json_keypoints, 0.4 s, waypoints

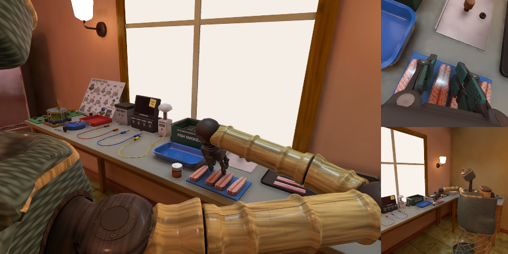R 611 -400 899, 52 -21 -83, -38 -93 0, 43. Camera -241 -377 1335, 95 11 -31, 13 -99 3
{"arm": {"points": [548.3, -374.3, 998.0, 623.0, -370.5, 899.1, 599.3, -428.5, 898.8]}}

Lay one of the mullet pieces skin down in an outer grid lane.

{"arm": {"points": [531.1, -363.4, 991.8, 606.0, -360.7, 893.0, 581.8, -418.4, 892.8]}}
